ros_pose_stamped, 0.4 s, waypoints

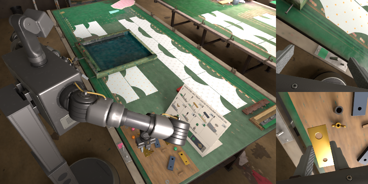R 325 -366 872, 0 0 -100, 91 -42 0, 33. L 429 427 939, 50 -18 -85, 0 -98 20, 110. Base. Camera -140 -758 1960, 51 50 -70, 69 -72 -1
right_pose: {position: {x: 0.3249, y: -0.3664, z: 0.8724}, orientation: {x: -0.844, y: -0.537, z: 0.001, w: 0.000}}
right_gripper: {position: 0.0331}
left_pose: {position: {x: 0.4293, y: 0.4267, z: 0.9389}, orientation: {x: 0.961, y: 0.028, z: 0.258, w: 0.099}}
left_gripper: {position: 0.1100}
base: {forward: 0.0000, left: 0.0000, turn_left: 0.000}

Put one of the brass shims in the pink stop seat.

right_pose: {position: {x: 0.3258, y: -0.2884, z: 0.8718}, orientation: {x: -0.807, y: -0.591, z: 0.003, w: 0.003}}
right_gripper: {position: 0.0000}
left_pose: {position: {x: 0.4287, y: 0.4266, z: 0.9395}, orientation: {x: 0.961, y: 0.028, z: 0.258, w: 0.099}}
base: {forward: -0.0001, left: 0.0000, turn_left: 0.000}
